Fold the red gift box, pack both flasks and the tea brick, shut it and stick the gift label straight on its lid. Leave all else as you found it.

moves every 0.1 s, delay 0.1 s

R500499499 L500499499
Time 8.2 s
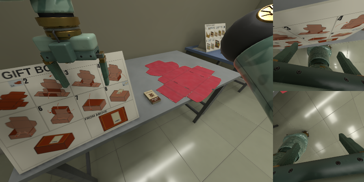C540 R622542290501600500600499509110e554511298 L461543306500600500600500509110e399500269

R500498499 L500498499
R500494498e501496498 L500493499e501491496
R500488498501500500500e501492496 L500487498e503483492
R500483497e501487494 L501482497501500500500e504478490
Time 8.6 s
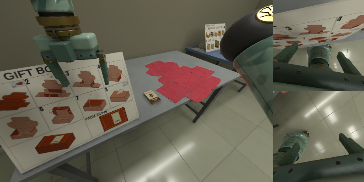C540 R622542291501600500600499509110e554512299 L461543307501600500600499510110e400501269

R500480498e501484493 L500480498e504477490
R500475499e501480491 L500475499e505474490
R500474498e501479491 L500474498e506475491
R500478499e501481492 L500477498e505477492
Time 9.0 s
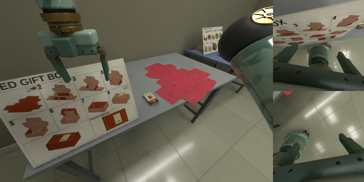C540 R621540295501600501600499509110e554513301 L461541311501600501600499510110e401499270

R500481500e501483493 L500481499e504479493
R500480500e501483493 L500480500e504479494
R500477499e501480492 L500477500e505478493
R500478499e501481492 L500479499501500500500e504479494
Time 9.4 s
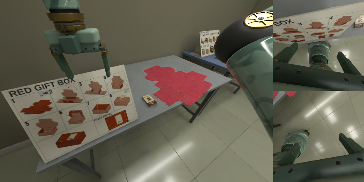C540 R621541300501600501600499509110e553514302 L460541316501600501600499510110e403498271

R500480500e501482493 L500480499e504480494
R500481500e501483493 L500480500e504481495
R500481500e501483494 L500482500e504481496
R500479499e501481493 L500479499e505479495
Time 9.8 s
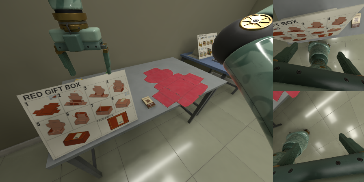C540 R621541305501600501600499509110e553515303 L460542321500600501600499510110e405498274

R500480499e501481493 L499479499e505480495
R500482500e501483494 L499482500e504482496
R500482500e501484494 L500482500e504482497
R500479500e501482494 L500480500500500500500e505480496
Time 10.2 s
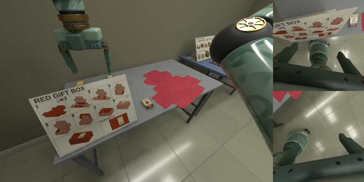C540 R620541309501600501600499509110e553516305 L459542325500600501600499510110e406499276

R500480499e501482494 L500480499e505481497
R500481499e501482494 L500481500e505482497
R500483500e501484495 L500483501e504483497
R500482501e501484495 L500482500500500500500e504483498
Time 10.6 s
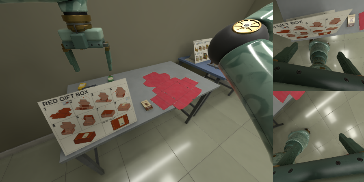C540 R620542313501600501600499509110e553517306 L459542329501600501600499509110e408499278

R500482500e501485496 L500483500e504483498
R499486500500500500500e501487497 L500487500e503484499
R500492500e500492498 L499492500500500500500e501489500
R500496501e500496499
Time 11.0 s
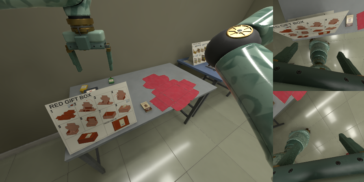C540 R619544317501600501600499509110e553519308 L459545333500600501600500509110e409500280

Re502499500 L500499500
hold
hold
R500498498500500500500 L500498499500500500500
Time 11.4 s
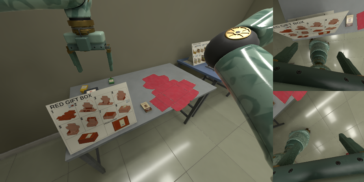C540 R619544317501600500600499509110e554519307 L458545333500600500600499509110e409500280

hold
R500500499
R503500496498501498500
R506500492496501497500
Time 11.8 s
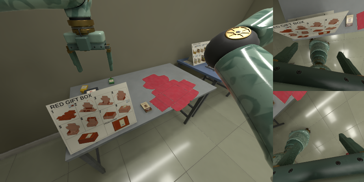C540 R620544317501600500600499509110e554519308 L458545333500600500600499509110e409500280

R509500488494502495500
R513499484491502493500
R515498480489503492500
R517496475487504490500
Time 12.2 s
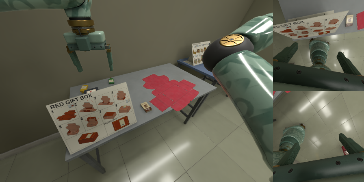C540 R624544311510599488599491507110e555522309 L458545333501600500600499509110e409500280

R518493472484504488500
R518488470481504486500
R517483468479504485500
R515477467477505483500
